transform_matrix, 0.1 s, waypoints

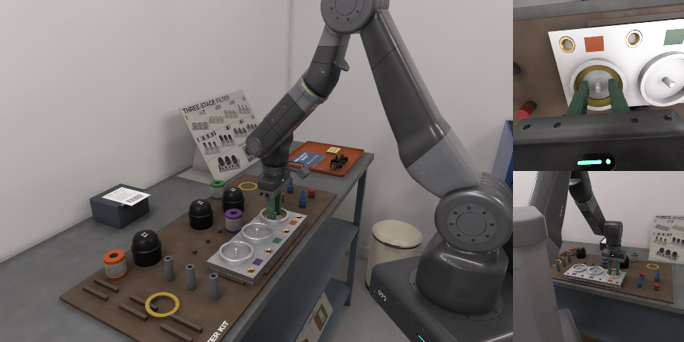R 299 -401 45, 0 0 -100, 73 69 0, 29. Base. Camera 615 435 543, -28 -88 -38, -95 30 0
matrix: -0.688 0.726 -0.001 0.299 0.726 0.688 0.004 -0.401 0.003 0.002 -1.000 0.045; gripper: 0.029
base: 0.000 0.000 0.000

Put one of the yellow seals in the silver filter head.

matrix: -0.688 0.726 0.008 0.299 0.726 0.688 -0.007 -0.401 -0.010 0.001 -1.000 0.044; gripper: 0.019
base: 0.001 0.000 0.000
